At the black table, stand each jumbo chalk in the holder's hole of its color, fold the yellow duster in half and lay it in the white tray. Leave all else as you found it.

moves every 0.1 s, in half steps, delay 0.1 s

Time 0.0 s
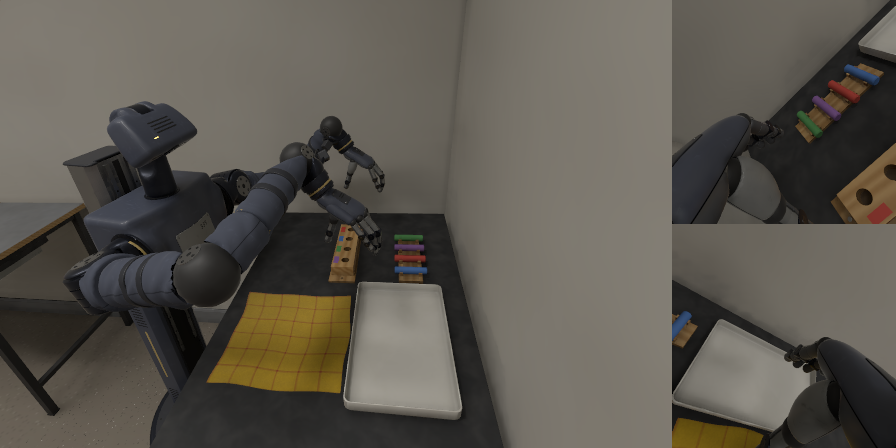C530 R503612418500600500596500471096t515488623i521606624m504606625r487607622l472604602e449580351 L513625522500600500404500529096t515512623i521394624m504394625r487393622l472396602e444633562

hold
R500498500 L500498500
R500492500e500492500 L500490500e500492500
R500482500e500482500 L500482500e500482500
R499472498e500472500 L499472498e500474500
R497464499e500466500 L499466498e500466500
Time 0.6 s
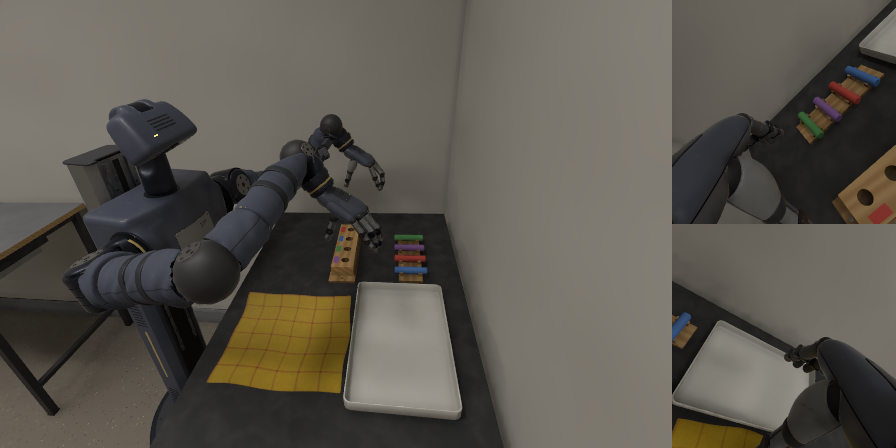C530 R503609418500600500596500471096t515488623i521606624m504606625r487607622l472604602e449577352 L513623522500600500404500529096t515512623i521394624m504394625r487393622l472396602e445630562

R500456500e500460500 L500458500e500458500
R500450500e498454501 L500450500e501450502
R500450500e498454501 L500448500e501448502
R500452500e500454500 L497452499e501452502
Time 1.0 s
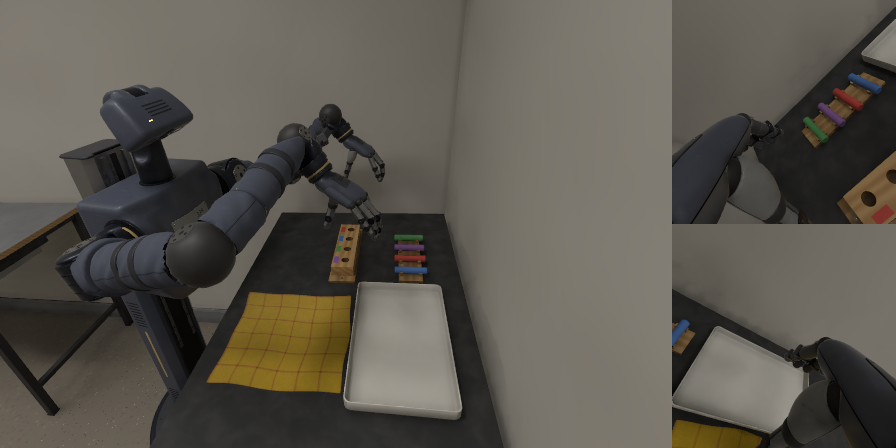C530 R503599418500600500596500471096t515488623i521606624m504606625r487607622l472604602e449567352 L513613522500600500404500529096t515512623i521394624m504394625r487393622l472396602e445620562

R500456500e500456500 L498456501e500458500
R500458500e500458500 L500458500e500460500
R500458500e500458500 L500458500e500458500
R499460498e499458498 L500460500e500460500
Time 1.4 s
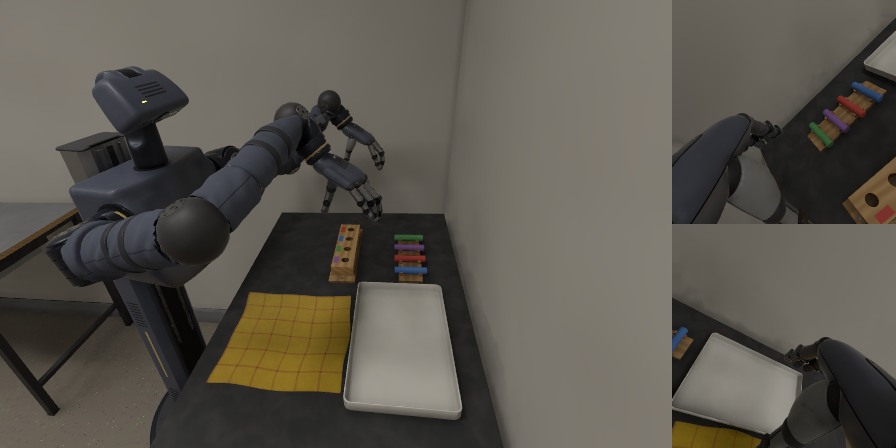C530 R503590418500600500596500471096t515488623i521606624m504606625r487607622l472604602e449558352 L513603522500600500404500529096t515512623i521394624m504394625r487393622l472396602e445610562

R499462498e499460498 L500462500e500462500
R500462500e500462500 L499462498e500462500
R500462500e500462500 L500460500e500460500
R500462500e500462500 L500460500e500462500
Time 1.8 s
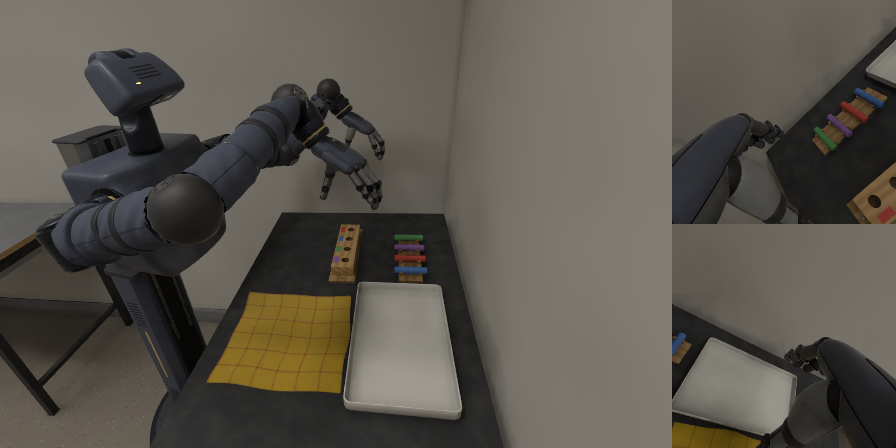C530 R503581418500600500596500471096t515488623i521606624m504606625r487607622l472604602e449550352 L513595522500600500404500529096t515512623i521394624m504394625r487393622l472396602e445602562

R499460498e500462500 L500462500e500462500
R500460500e500462500 L499462498e500462500
R500460500e500462500 L500460500e500462500
R500462500e500462500 L500460500e500462500
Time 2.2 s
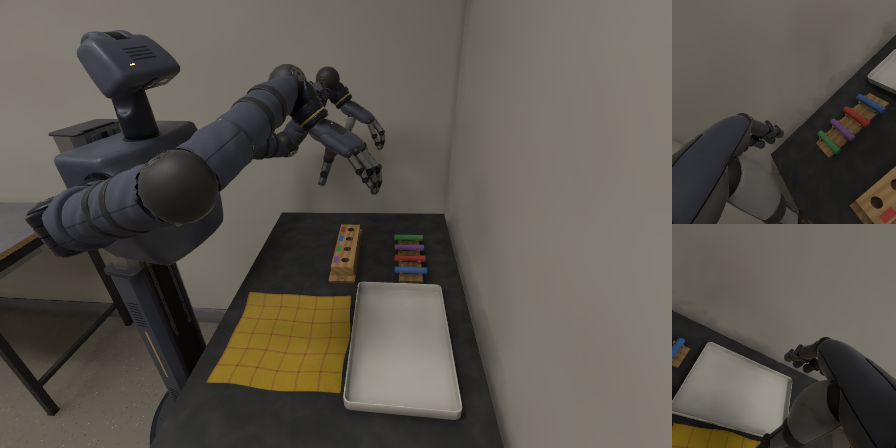C530 R503573418500600500596500471096t515488623i521606624m504606625r487607622l472604602e449542352 L513587522500600500404500529096t515512623i521394624m504394625r487393622l472396602e445594562

R500462500e500462500 L500462500e500462500
R500462500e500462500 L499462498e500462500
R499462498e500462500 L500462500e500462500
R499464498e502464499 L500464500e499464498
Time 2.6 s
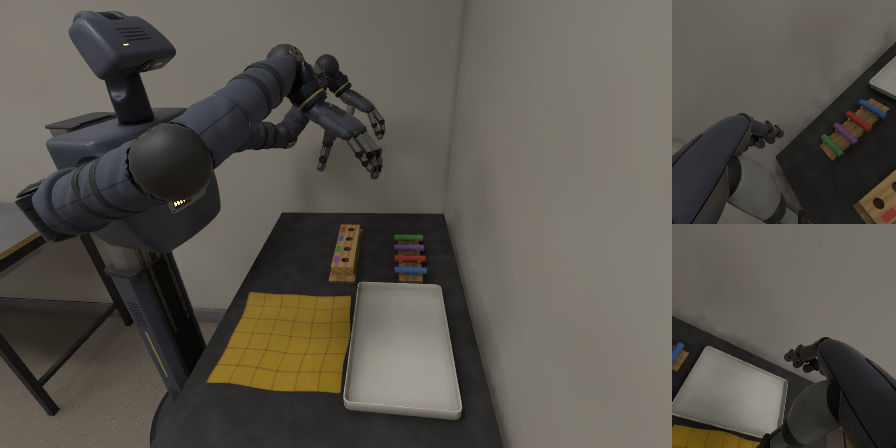C530 R503565418500600500596500471096t515488623i521606624m504606625r487607622l472604602e449534352 L513579522500600500404500529096t515512623i521394624m504394625r487393622l472396602e445586562

R500460500e500460500 L500460500e499460498
R500458500e500456500 L499458498e500458500
R498458501e500456500 L499456498e500458500
R497456499e500456500 L498454501e500456500
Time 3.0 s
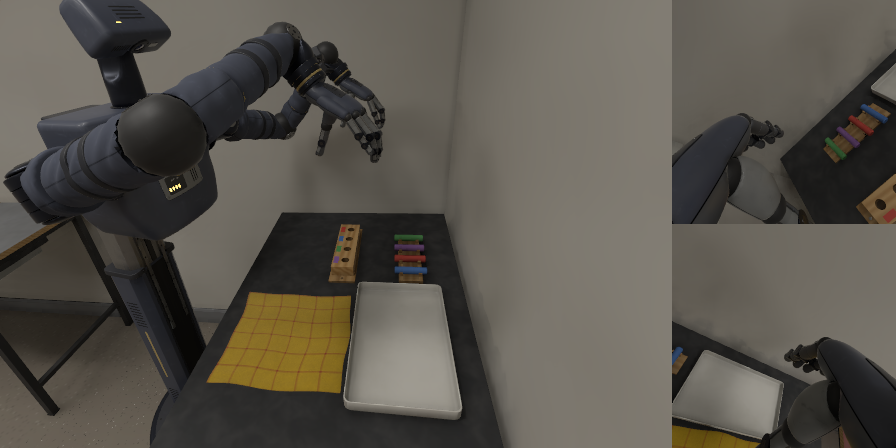C530 R503556418500600500596500471096t515488623i521606624m504606625r487607622l472604602e449525352 L513570522500600500404500529096t515512623i521394624m504394625r487393622l472396602e445577562

R499456498e500456500 L500456500e500456500
R500456500e500458500 L500458500e500458500
R500458500e500458500 L500460500e500460500
R500464500e502462499 L500464500e499464498
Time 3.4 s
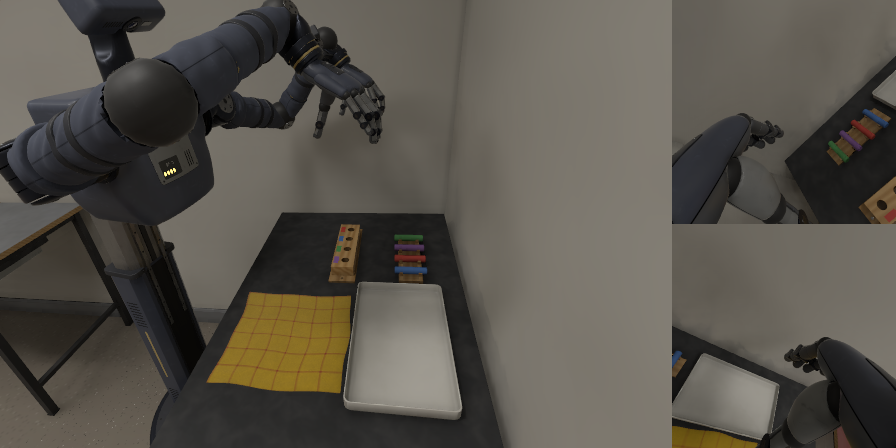C530 R503547418500600500596500471096t515488623i521606624m504606625r487607622l472604602e449515352 L513561522500600500404500529096t515512623i521394624m504394625r487393622l472396602e445568562

R500472500e501466497 L500472500e498472497
R500482500e502476499 L499480498e498482497
R499490498 L499490498
hold
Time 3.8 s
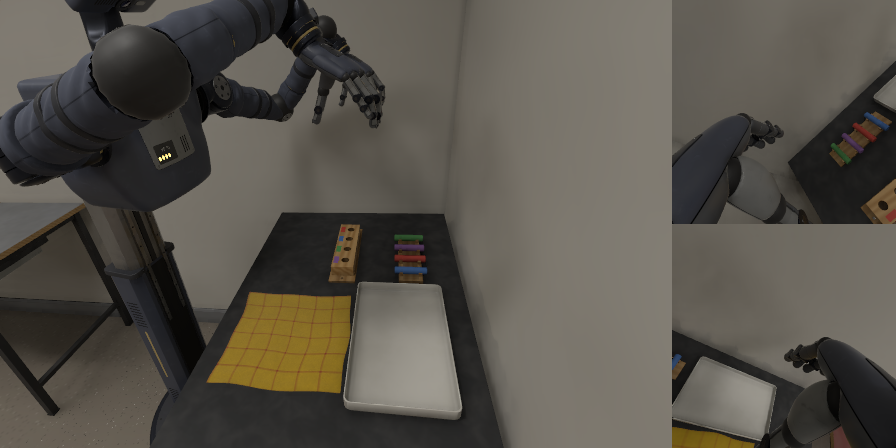C530 R503542418500600500596500471096t515488623i521606624m504606625r487607622l472604602e449510351 L513555522500600500404500529096t515512623i521394624m504394625r487393622l472396602e444564562

hold
hold
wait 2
Li499500500m500508500r500503501
R500500500 Li497500500m500530494r500525500l501510505
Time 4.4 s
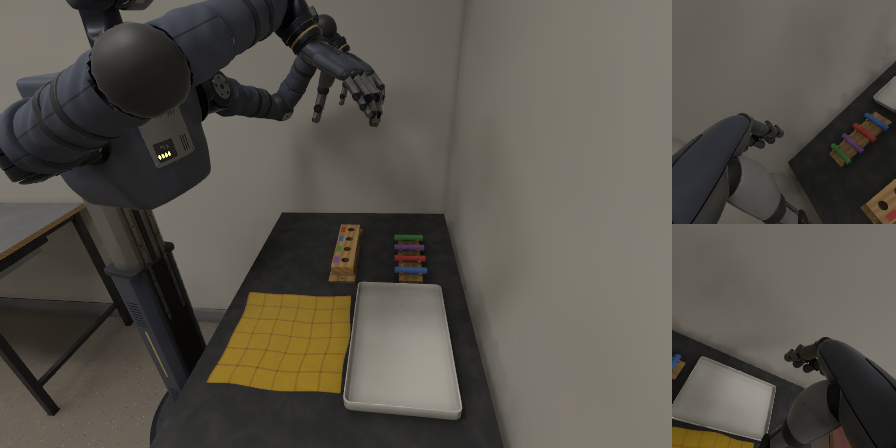C530 R503542418500600500596500471096t515488623i521606624m504606625r487607622l472604602e449510351 L513555522500600500404500529096t515512623i521394624m504394625r487393622l472396602e444564562

Li495500500m501553474r501555484l504540505
Li495500500m502551453r502559458l507562484
Lm502530457r502538446l506552457
Lr502513462l503525456
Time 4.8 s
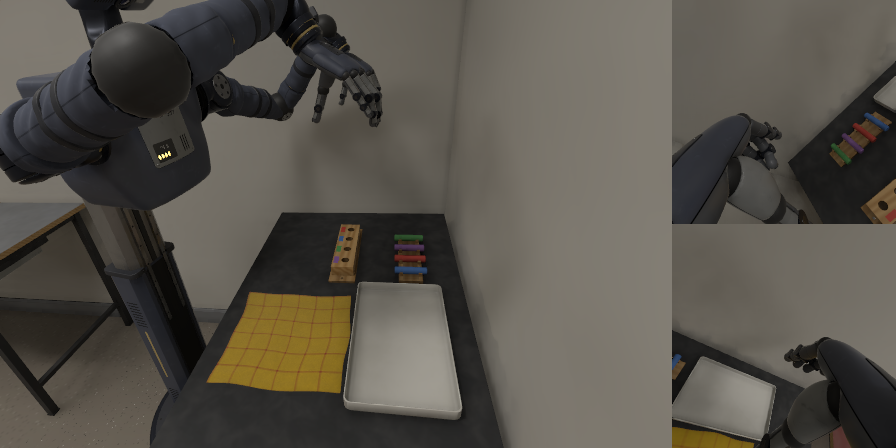C530 R503542418500600500596500471096t515488623i521606624m504606625r487607622l472604602e449510351 L513555522500600500404500529073t515512623i515395624m506455582r489459583l478458588e444564562

Ll500503475
Lm500501498r500500496l500500493
Ll501500498
Ll501500498
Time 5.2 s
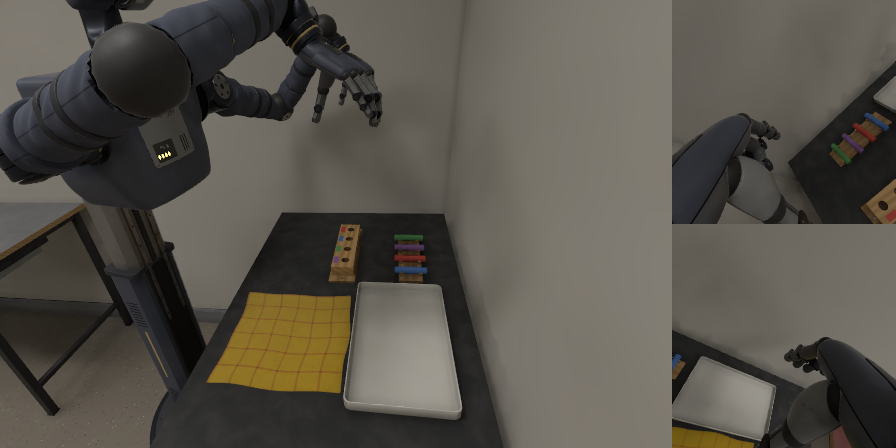C530 R503542418500600500596500471096t515488623i521606624m504606625r487607622l472604602e449510351 L513555522500600500404500529072t515512623i515395624m506457574r490460566l479462562e444564562

hold
Ll500500498
Lt500497501i500508502l500499498
L503512493t500489502i500517502
L509528485500498500500t500489501i500516501
L517550475497492499500t500487500i500511500
